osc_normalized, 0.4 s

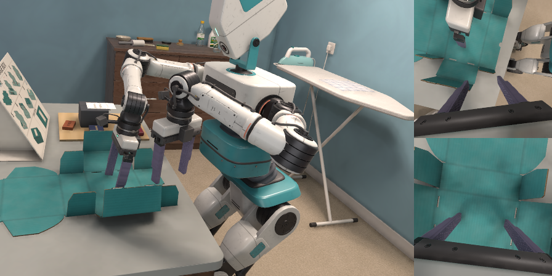R 495 41 17, 18 -1 -98, -8 -100 0, 128. L 399 229 132, -1 -12 -99, -95 -30 5, 84. Base. Camera 816 1096 625, -48 -80 -37, -88 46 14

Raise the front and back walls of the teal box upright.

[0.000, 0.000, 0.000, 0.000, 0.000, 0.000, -1.00, -0.101, -0.135, -0.221, 0.066, -0.106, -0.422, -0.31, 0.000, 0.000, 0.000]
